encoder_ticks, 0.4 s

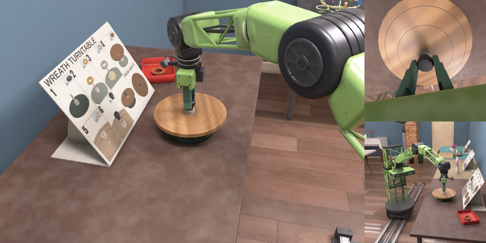R joints -2 61 49 0 70 134, 1132 29 93, 0 0 -100, 74 -67 0, 34. Torso joints 568. Base. Camera 339 464 702, 71 -37 -60, -48 -88 -3
2030,2738,2607,2045,2846,3573,34,568,0,0,2048

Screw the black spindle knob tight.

2030,2737,2608,2048,2844,3413,50,568,0,0,2048
